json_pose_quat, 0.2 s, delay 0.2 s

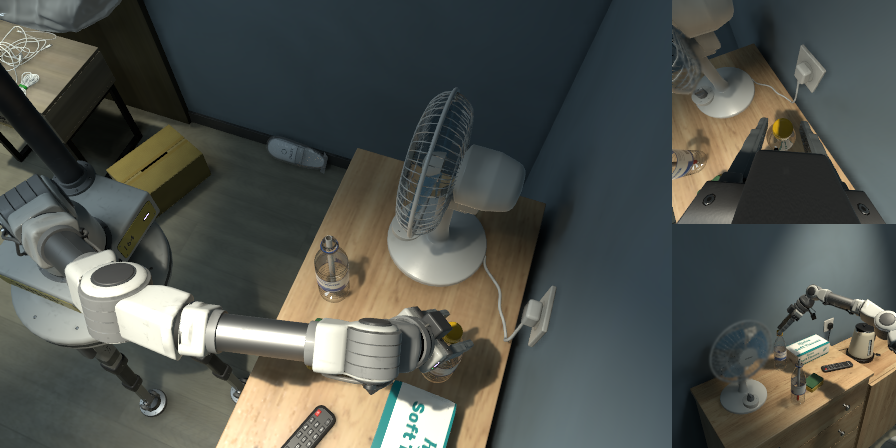R 761 60 224, 37 52 -77, 81 -58 0, 46. Camera 721 -240 1032, -22 44 -87, 93 37 -4
{"arm": {"position": [0.761, 0.060, 0.224], "rotation": [0.156, -0.836, -0.431, -0.302], "gripper": 0.046}}

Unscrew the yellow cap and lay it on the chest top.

{"arm": {"position": [0.760, 0.062, 0.224], "rotation": [0.043, -0.933, -0.119, -0.337]}}
